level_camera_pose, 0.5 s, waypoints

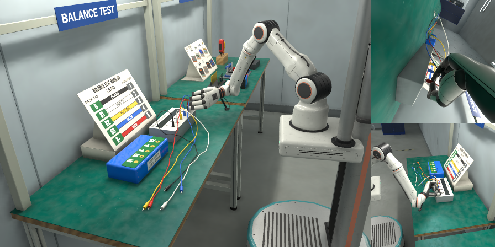R -27 652 1657, -96 22 16, -19 -12 -98, 0, tips 24 52 155, 26 78 157, 9 62 97, -14 58 87, -31 57 78. Base. Camera 756, -2 42 91, 100 5 0
R493663664404522516481488402000t500500500i500500500m500500500r500500500l500500500 B500500500

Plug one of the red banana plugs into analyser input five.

R493666665404522516481488402000t502508497i501493496m499500500r500501500l500500501
